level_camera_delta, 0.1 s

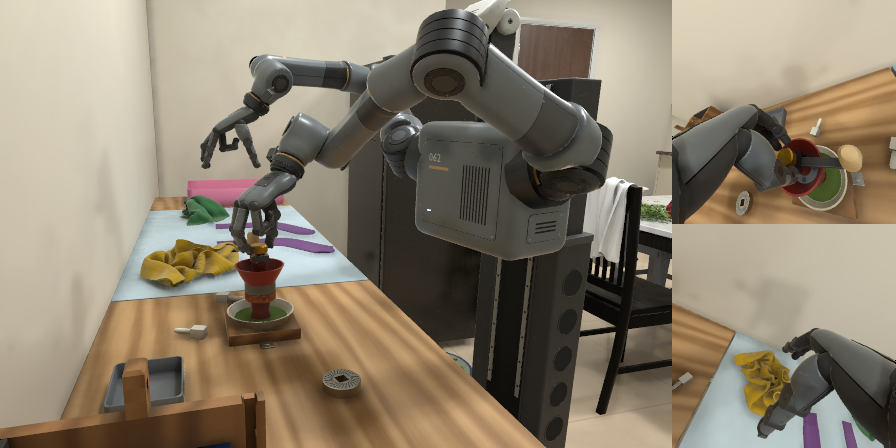R -247 116 1161, 1 100 0, -100 1 0, 96, tips 17 -13 122, 29 106 123, 6 107 125, -13 40 67. L -143 235 873, 0 100 0, 69 -1 73, 34, tips 15 -21 123, 26 -71 124, 6 -72 125, -13 -42 59. Base. Camera 1204, 0 22 98, 100 -1 0

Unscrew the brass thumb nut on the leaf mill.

R500500500500500500500t500500500r500500500 L500499499500558500501t502500500i500499500m500499500r500502506
